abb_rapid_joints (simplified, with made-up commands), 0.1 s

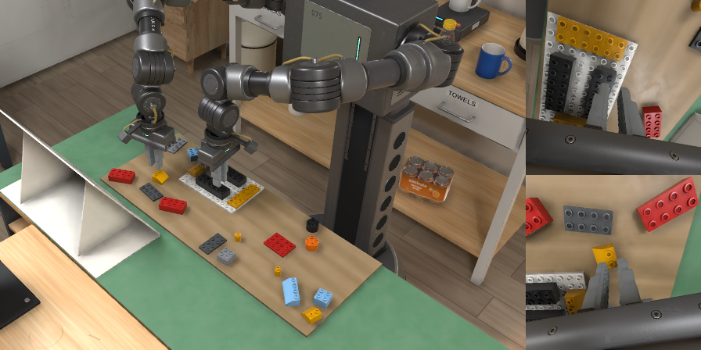R joints 104 21 -121 88 -64 14 -39, 575 -207 65, 0 0 -100, 27 -96 0, 13. L joints 101 -6 -110 82 -70 14 99, 511 -27 81, 1 0 -100, 99 17 1, 13. Torso joints 744. Base. Camera 1321 879 1172, -55 -51 -66, -70 71 3
T_ROB_R: MoveAbsJ [103.8,20.7,-121.5,88.1,-64.0,13.7,-38.6], v10, fine, tool0;
T_ROB_R: g_MoveTo 12.8;
T_ROB_L: MoveAbsJ [101.4,-6.1,-110.0,82.4,-70.3,13.7,98.7], v10, fine, tool0;
T_ROB_L: g_MoveTo 12.8;
Set_torso [744.3];
Set_base [0.0,0.0,0.0];

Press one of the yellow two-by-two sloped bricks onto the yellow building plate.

T_ROB_R: MoveAbsJ [103.4,20.4,-121.4,88.0,-63.8,13.4,-38.3], v50, fine, tool0;
T_ROB_L: MoveAbsJ [101.4,1.9,-110.0,87.2,-70.9,12.0,103.2], v400, fine, tool0;
Set_base [-0.1,0.0,0.0];
